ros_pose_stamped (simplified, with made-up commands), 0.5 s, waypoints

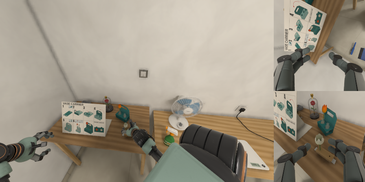R 475 -295 188, 78 -17 -60, -21 -98 0, 46, tips 0 -32 146, 12 31 147, -12 31 147. L 610 125 320, 48 -33 -81, -71 40 -58, 50, tips 0 34 145, 12 -33 146, -12 -33 146. Base. Head -43 35. Camera 116 -60 830, 60 -56 -58, -68 -73 0
right_pose: {position: {x: 0.4748, y: -0.2951, z: 0.1882}, orientation: {x: 0.889, y: -0.095, z: 0.445, w: 0.048}}
right_gripper: {position: 0.0458}
right_thumb: {thumb_x: 0.0000, thumb_y: -0.0318, thumb_z: 0.1456}
right_index: {index_x: 0.0115, index_y: 0.0311, index_z: 0.1469}
right_middle: {middle_x: -0.0115, middle_y: 0.0311, middle_z: 0.1471}
left_pose: {position: {x: 0.6104, y: 0.1251, z: 0.3204}, orientation: {x: -0.474, y: 0.826, z: -0.275, w: 0.131}}
left_gripper: {position: 0.0497}
left_thumb: {thumb_x: 0.0000, thumb_y: 0.0342, thumb_z: 0.1455}
left_index: {index_x: 0.0115, index_y: -0.0326, index_z: 0.1464}
left_middle: {middle_x: -0.0115, middle_y: -0.0325, middle_z: 0.1464}
base: {forward: 0.0000, left: 0.0000, turn_left: 0.000}
head: {pan: -0.749, tilt: 0.613}

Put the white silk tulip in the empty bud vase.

right_pose: {position: {x: 0.5106, y: -0.3024, z: 0.1618}, orientation: {x: 0.889, y: -0.095, z: 0.445, w: 0.048}}
right_thumb: {thumb_x: 0.0000, thumb_y: -0.0321, thumb_z: 0.1455}
right_index: {index_x: 0.0115, index_y: 0.0312, index_z: 0.1468}
right_middle: {middle_x: -0.0115, middle_y: 0.0317, middle_z: 0.1470}
left_pose: {position: {x: 0.6110, y: 0.1250, z: 0.3200}, orientation: {x: -0.474, y: 0.826, z: -0.275, w: 0.130}}
left_gripper: {position: 0.0495}
left_index: {index_x: 0.0115, index_y: -0.0329, index_z: 0.1465}
left_middle: {middle_x: -0.0115, middle_y: -0.0328, middle_z: 0.1464}
